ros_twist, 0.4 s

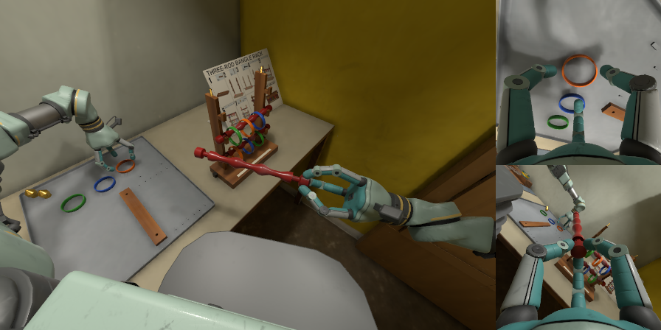R 345 -58 249, 13 99 7, 96 -14 26, 19, tips 0 -16 146, 14 9 146, -17 10 146. L 463 605 52, 0 0 -100, 52 -86 0, 74, tips 0 45 147, 39 -22 147, -39 -22 146. Base. Head 12 48. Camera 102 17 553, 65 14 -75, 21 -98 0

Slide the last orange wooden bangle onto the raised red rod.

right_twist: {linear: {x: -0.001, y: -0.005, z: 0.002}, angular: {x: 0.00, y: 0.00, z: 0.00}}
right_gripper: {position: 0.004}
right_thumb: {thumb_x: 0.000, thumb_y: 0.000, thumb_z: 0.000}
right_index: {index_x: 0.000, index_y: 0.000, index_z: 0.000}
right_middle: {middle_x: 0.000, middle_y: 0.000, middle_z: 0.000}
left_twist: {linear: {x: 0.003, y: -0.003, z: 0.003}, angular: {x: 0.00, y: 0.00, z: 0.00}}
left_gripper: {position: 0.075}
left_thumb: {thumb_x: 0.000, thumb_y: 0.000, thumb_z: 0.000}
left_index: {index_x: 0.000, index_y: 0.000, index_z: 0.000}
left_middle: {middle_x: 0.000, middle_y: 0.000, middle_z: 0.000}
cmd_vel: {linear: {x: 0.000, y: 0.000}, angular: {z: 0.000}}
head: {pan: 0.00, tilt: 0.00}
